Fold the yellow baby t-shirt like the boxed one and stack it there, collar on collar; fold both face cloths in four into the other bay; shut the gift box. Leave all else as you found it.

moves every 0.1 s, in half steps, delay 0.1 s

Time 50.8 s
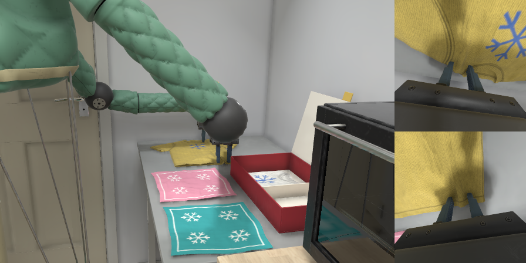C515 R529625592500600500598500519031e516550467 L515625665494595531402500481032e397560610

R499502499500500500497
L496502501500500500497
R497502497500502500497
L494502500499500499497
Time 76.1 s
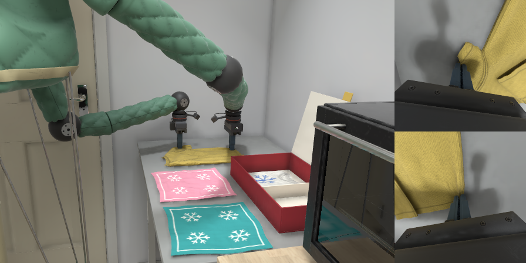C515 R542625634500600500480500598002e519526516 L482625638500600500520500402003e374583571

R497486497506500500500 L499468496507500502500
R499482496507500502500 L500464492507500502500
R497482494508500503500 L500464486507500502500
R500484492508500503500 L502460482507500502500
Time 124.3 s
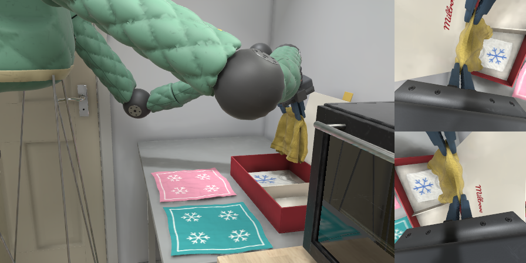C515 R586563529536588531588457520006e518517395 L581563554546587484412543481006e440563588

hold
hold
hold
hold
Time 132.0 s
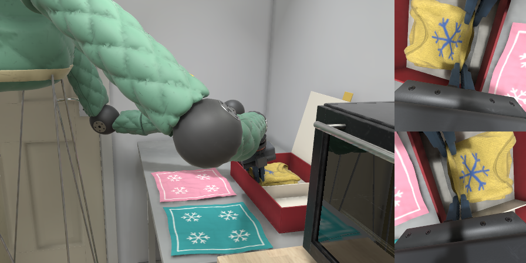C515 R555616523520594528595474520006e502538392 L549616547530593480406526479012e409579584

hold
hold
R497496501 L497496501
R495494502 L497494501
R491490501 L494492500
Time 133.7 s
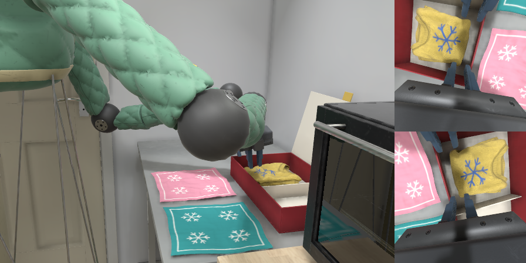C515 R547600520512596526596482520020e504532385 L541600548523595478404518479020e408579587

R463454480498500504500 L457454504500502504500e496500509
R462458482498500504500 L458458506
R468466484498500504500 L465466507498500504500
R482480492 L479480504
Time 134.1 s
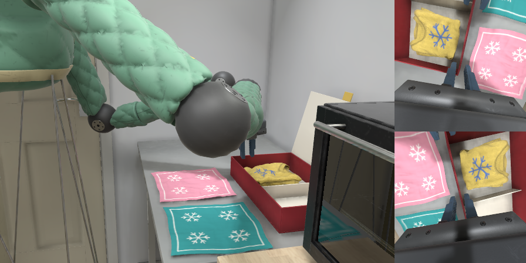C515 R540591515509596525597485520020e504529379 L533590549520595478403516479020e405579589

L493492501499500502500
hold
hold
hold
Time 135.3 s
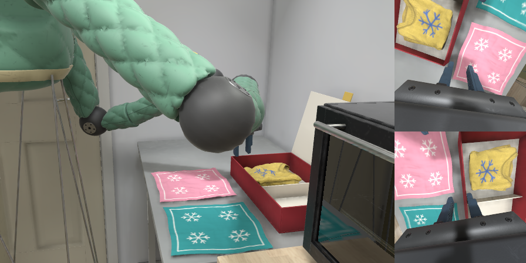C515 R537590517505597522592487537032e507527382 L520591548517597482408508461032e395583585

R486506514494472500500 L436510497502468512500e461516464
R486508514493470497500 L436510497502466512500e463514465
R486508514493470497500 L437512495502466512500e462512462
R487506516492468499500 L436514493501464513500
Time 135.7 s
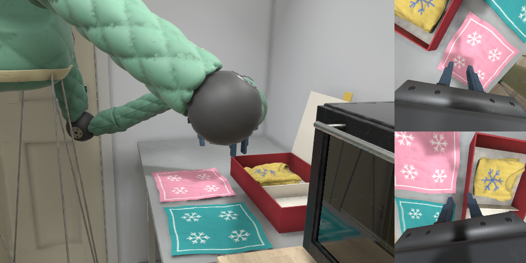C515 R534592519502598518582488556032e510525387 L507593547513598486420502440032e383586577

R485508515492468499500 L440512494501466513500
R487508516492470499500 L444512494504466512500
R487510516492470499500 L447514491504466512500
R489510517492472499500 L454514491502466512500
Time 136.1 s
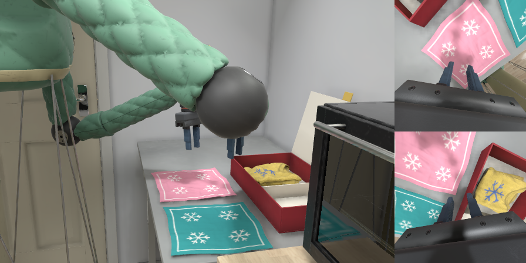C515 R532595523499599513566491574032e513524393 L495597546507599490438496421032e374588568

R487510516494472500500 L461514490500468511500
R488510519496472498500 L463514489501472507500
R490514520496470498500 L466516488502474505500
R490520520497470497500 L469518485504472502500
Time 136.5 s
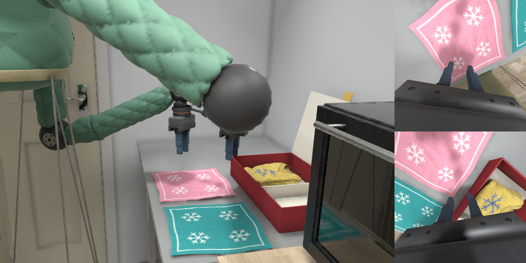C515 R530598526498600508549494587032e516524399 L487600543502600492458494410032e367589559

R491522522497468497500 L469522485504472502500e473500452
R489524526496468498500 L468524482504472502500
R491524527496468498500 L471524481504470502500
R488528528497466497500 L471526481504470502500
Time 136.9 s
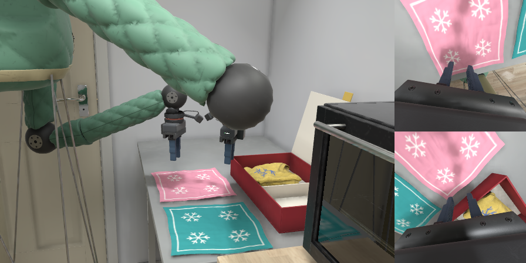C515 R528603531498600505527496596032e518525406 L481605540502600495478496403032e358589549

R491530527497468497500 L473526482504472502500
R491530527497468497500 L474526480503472503500
R493528527497470497500 L475524481501472503500
R492526525496472498500 L479522483502476501500
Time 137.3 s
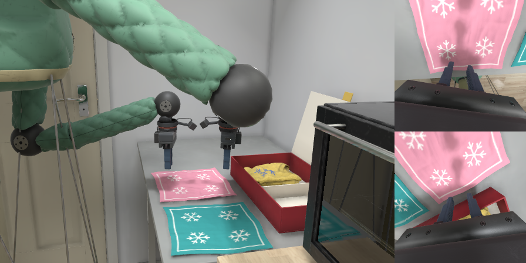C515 R527610536499600502503498600032e519525414 L476611535501600497500497400032e352588539

R493524523498476499500 L480522485502478501500
R494522519499478497500 L482518486502480501500e491496479
R495518517499480497500 L486516488502484501500e494500498
R496512514498486499500 L490510492502488501500e502502512
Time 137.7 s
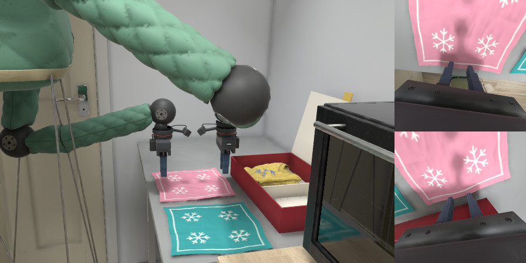C515 R525616541500600501485499599032e519526420 L472616532500600499516499401032e347587534

R495510511498490499500 L493508495502490501500e504502517
L494504498e508502512
hold
hold
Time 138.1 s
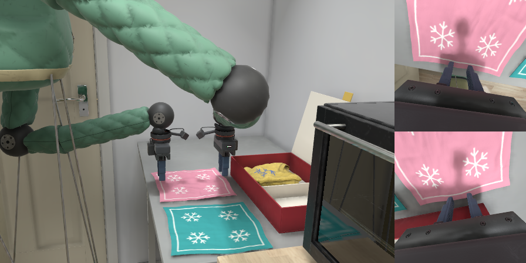C515 R525618543500600500479500598032e519527422 L471618531500600500522500402032e347587536

hold
hold
R497504501 L497504501
R497512503 L497510501
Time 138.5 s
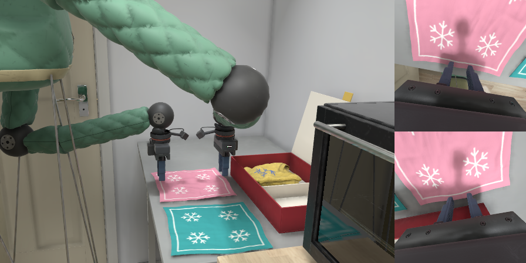C515 R525618542500600500479500598032e519527422 L471618530500600500521500402032e347587536

R495518502 L497516501
R496520500 L498520499
R496522498 L496522498
R496520500 L496520498
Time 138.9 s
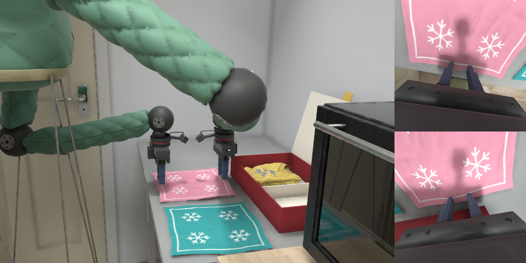C515 R525622542500600500479500598032e518529423 L471622530500600500521500402032e346587536

R496516500 L498516499
R497512501 L497512501
hold
L497500501
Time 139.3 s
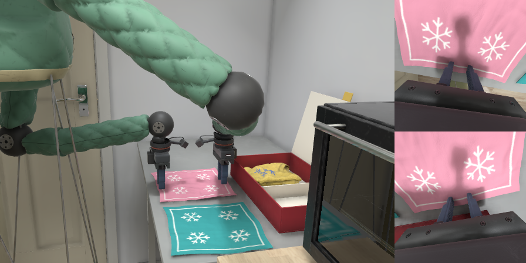C515 R525625542500600500479500598032e517530424 L471625530500600500521500402032e345586536

hold
hold
R497502501500500500497 L497500501500500500497
hold
hold
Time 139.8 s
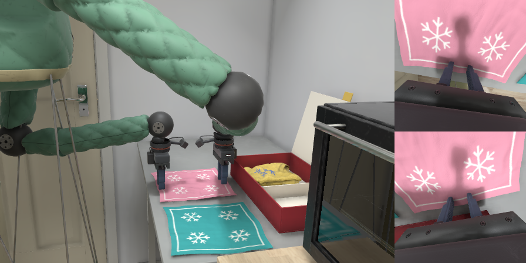C515 R525626542500600500479500598031e517530424 L471625530500600500521500402032e345586536

R497502501500500500497 L497500501500500500496
hold
R497502501500500500497 L497500501500500500497
hold
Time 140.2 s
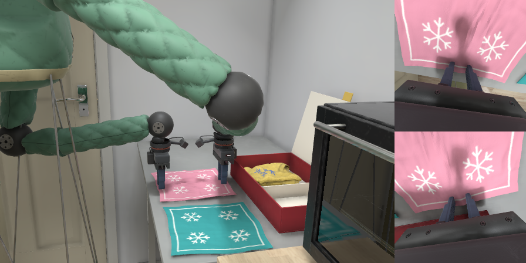C515 R525626542500600500479500598023e517530424 L471626530500600500521500402025e345586536

R497502501500500500497 L497500501498500499497
hold
R497502501500500500497 L497500501500500500497
hold
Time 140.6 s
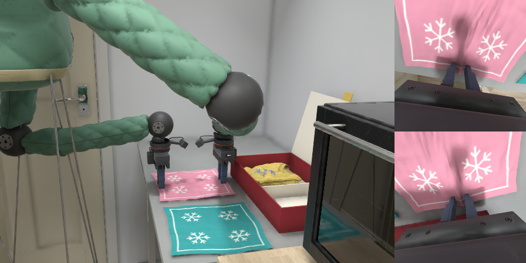C515 R525626542500600500479500598018e517530424 L471625530500600500521500402019e345586536

R497502501500500500497 L497500501500500500497
hold
R498502499500500500497 L497500501500500500497
hold
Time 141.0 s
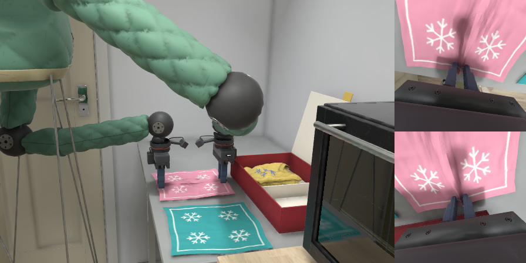C515 R525626542500600500479500598012e517530424 L471625530500600500521500402013e345586536

R497502501500500500497 L497500501500500500497
hold
R497502501500500500497 L498500499500500500497
hold
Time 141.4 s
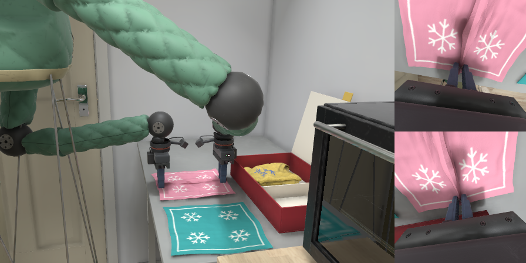C515 R525625542500600500479500598003e517530424 L471626530500600500521500402005e345586536

L497500501500500500497
hold
hold
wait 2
L497500501500500500508
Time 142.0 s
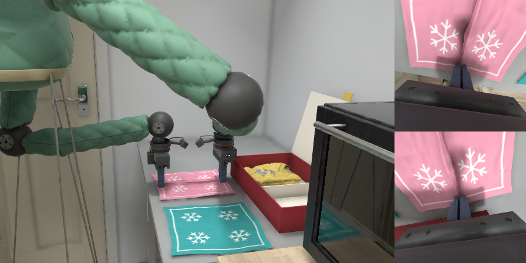C515 R525626542500600500479500598003e517530423 L471625530500600500521500402002e346586536

hold
hold
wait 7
R498502499500500500497 L497500501498500499504
hold
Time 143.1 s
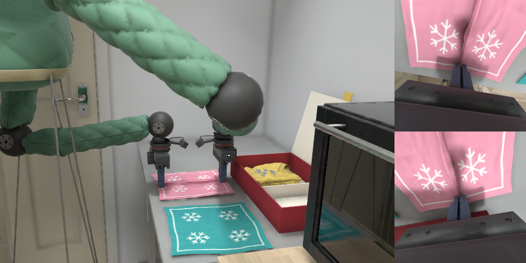C515 R525625542500600501479499598003e517530423 L471626530500600500522500402003e345586536

hold
R498502499498500499504
hold
hold
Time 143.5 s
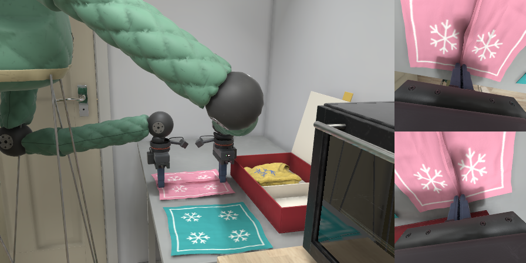C515 R525626542500600500478500598002e517530424 L471625530500600499522499402002e345586536

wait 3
R497490501 L497490501501500498500
R497480501502500501500 L497478501503500497500
R499466502 L497466503504500495500
R497458501e512480496 L497460503503500493500
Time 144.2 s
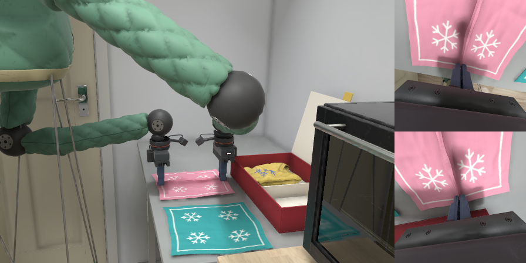C515 R525622542500600501478499598002e518529422 L471622530502600501522501402002e345586536

R497452503502500501500 L495454502503502493500
R497452503 L495452502505502493500
R498452506504500500500 L498454506506500492500
R498456506 L498458506505498493500
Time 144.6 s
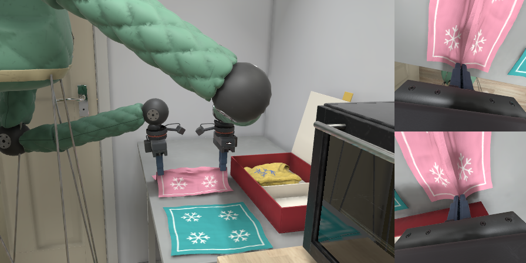C515 R524612543500600503478497598002e520524420 L471612531508600505521503402002e343586537

R495458507504500502500 L495458507505500493500
R496460509 L496460509505500493500
R495460511504500502500 L495462511505500493500
R496458514504500500500 L495460513505500493500
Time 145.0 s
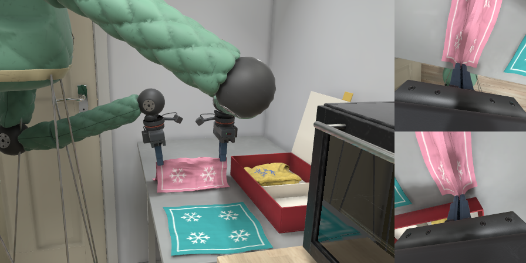C515 R524604545498600505478494597002e522522419 L470604532513599508521505402002e343586539

R496460516504500500500 L493460517507500494500
R493462517504500500500 L495462517506500496500
R493468517504500502500 L496468516504500495500
R496470516504500502500 L494470515504500495500
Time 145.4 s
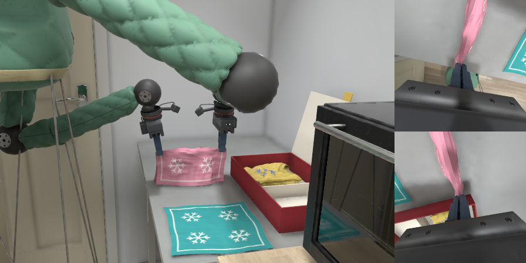C515 R523596548498600508479491597002e523520419 L470596535517598512522508403002e343586541

R496476514 L493478512503500497500
R496482509503500499500 L496482509503500497500
R496490505
L497496501
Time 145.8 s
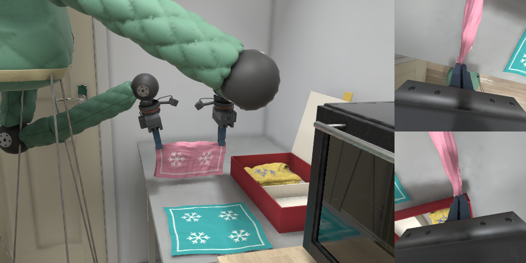C515 R523593550498599510479490597002e524519420 L469593537519597514522510403002e342586542

hold
hold
hold
hold
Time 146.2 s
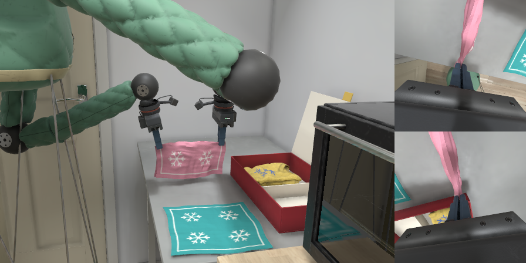C515 R523593550498599510479490597002e524519420 L469593537519597514522510403002e342586542

L497500501
hold
hold
hold
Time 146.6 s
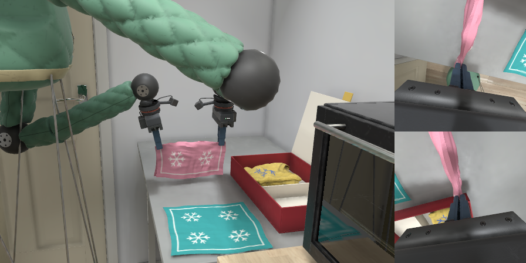C515 R523593550498599510479490597002e524519420 L469593537519597514522510403002e342586542

hold
hold
hold
hold
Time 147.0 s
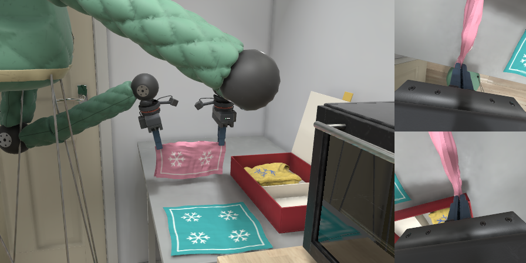C515 R523593550498599510479490597002e524519420 L469593537519597514522510403002e342586542

hold
hold
hold
hold
R500502500502500501500 L498502499502500501500
